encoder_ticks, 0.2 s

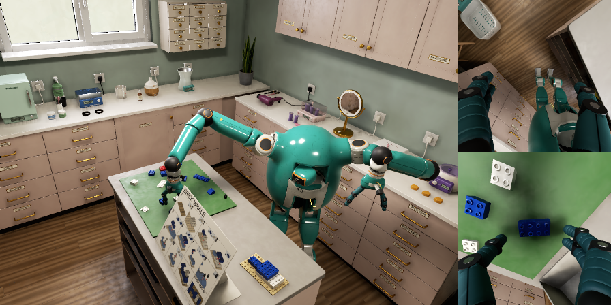R joints 49 120 -73 92 122 -60 -93, 275 -645 67, 0 2 -100, 31 95 2, 92, tips 0 -55 146, 12 54 147, -12 54 147. L joints 99 66 -50 111 -70 110 -18, 399 184 266, 0 -1 -100, 0 -100 1, 126, tips 0 75 145, 12 -74 147, -12 -74 147. Torso joints 467. Base. Camera 1511 -339 1105, -86 -4 -50, -8 100 5
2611,3417,1213,3091,3440,1365,990,92,0,-55,146,12,54,147,-12,54,147,3172,2802,1482,3308,1248,3298,1843,126,0,75,145,12,-74,147,-12,-74,147,467,0,0,2048

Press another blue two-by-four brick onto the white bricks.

2610,3416,1214,3093,3436,1368,994,93,0,-55,145,12,54,147,-12,54,147,3172,2801,1482,3308,1247,3298,1843,126,0,75,145,12,-74,147,-12,-74,147,467,0,0,2048
